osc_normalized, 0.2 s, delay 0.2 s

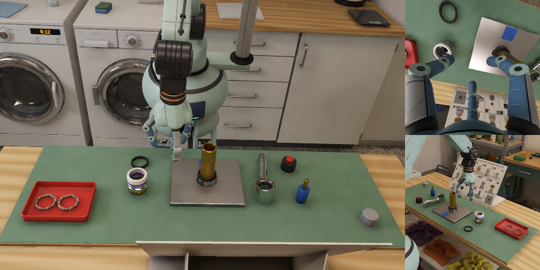R 451 -35 158, -5 -2 -100, 27 96 -4, 66, tips 0 -46 147, 33 19 147, -33 19 146. Base. Camera 1176 -7 764, -79 5 -62, 3 100 5

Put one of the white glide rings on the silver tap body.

[0.026, -0.195, -0.116, 0.018, -0.018, -0.133, 0.09, 0.000, -0.008, 0.006, 0.035, 0.019, 0.005, -0.037, 0.018, 0.011, 0.000, 0.000, 0.000]
